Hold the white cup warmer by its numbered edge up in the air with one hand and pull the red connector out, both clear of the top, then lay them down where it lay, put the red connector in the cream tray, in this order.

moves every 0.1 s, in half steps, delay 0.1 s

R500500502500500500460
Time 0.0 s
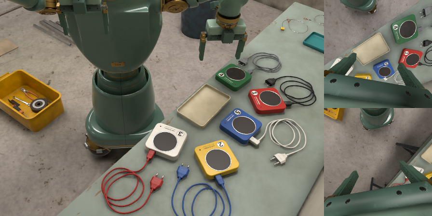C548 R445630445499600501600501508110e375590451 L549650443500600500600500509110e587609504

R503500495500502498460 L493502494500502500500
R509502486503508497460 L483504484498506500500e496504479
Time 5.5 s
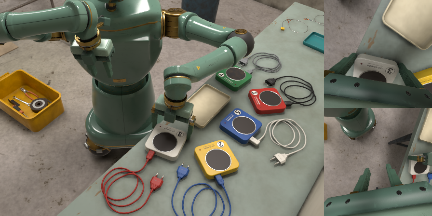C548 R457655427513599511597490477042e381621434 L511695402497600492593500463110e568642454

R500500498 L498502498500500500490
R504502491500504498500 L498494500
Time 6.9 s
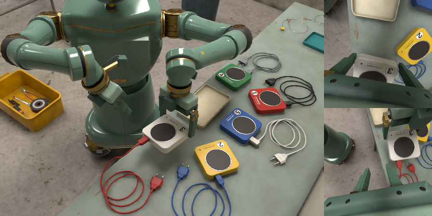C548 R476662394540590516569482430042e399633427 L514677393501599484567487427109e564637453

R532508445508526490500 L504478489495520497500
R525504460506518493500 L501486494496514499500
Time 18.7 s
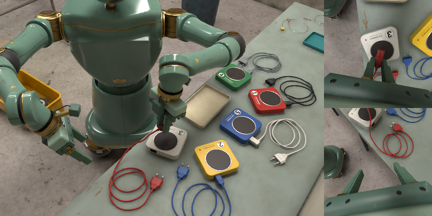C548 R451676369551586507536486408080e384644424 L505678393489599490563499423018e559641448

L569502580502490500500
L571500580502490500500
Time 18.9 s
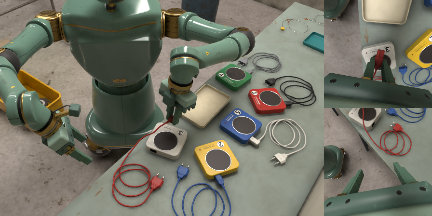C548 R451676369551586507536486408080e384644424 L513679402489599489566499425018e568641455

L571502578502492500500
L569504578504492499500
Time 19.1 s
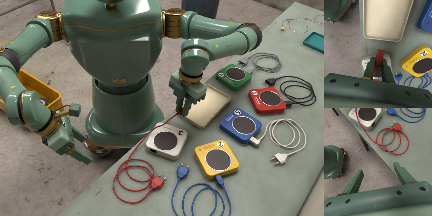C548 R451676369551586507536486408080e384644424 L521679411490599489569499428018e576642463

L566508575504490499500
L559520568502490500500
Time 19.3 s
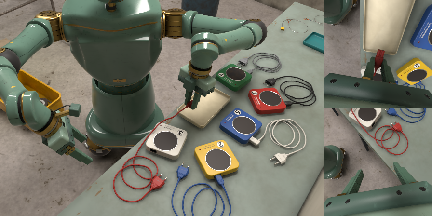C548 R451676369551586507536486408080e384644424 L528679419490599490571500430018e582643472

L551536558502492500500
L539546545502494498500
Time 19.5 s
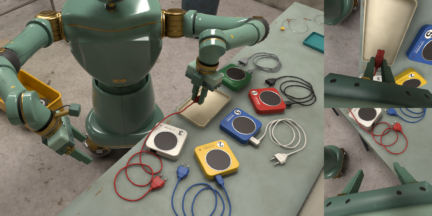C548 R451675369551586507536486408080e384644424 L535682426490599489574500433018e588646481

L530550533500494498500
L520544523500496500500
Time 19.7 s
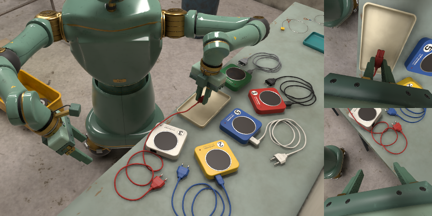C548 R451676369551586507536486408080e384644424 L539688430491599489576500434018e590649488

L512534513
L505522505500498500500
